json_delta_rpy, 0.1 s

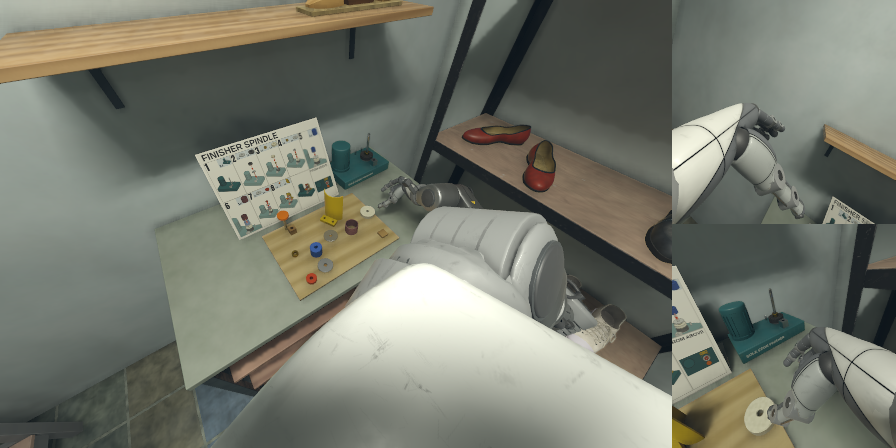R 337 -655 82, 64 24 -73, 36 -93 0, 44, tips 12 9 134, 16 92 136, 7 47 80, -11 44 71. L 504 107 562, 48 -77 -43, -88 -42 -23, 104, tips 9 10 133, 25 -112 135, 6 -113 135, -11 -113 131. Base. Head -53 50. Camera 99 -62 673, 38 -51 -77, -80 -60 0

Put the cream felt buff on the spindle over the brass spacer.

{"right": {"position": {"x": -6.0, "y": 6.3, "z": -1.0}, "rotation": {"roll": 0.0, "pitch": -0.5, "yaw": 0.3}}, "left": {"position": {"x": 0.0, "y": 0.4, "z": 0.0}}}
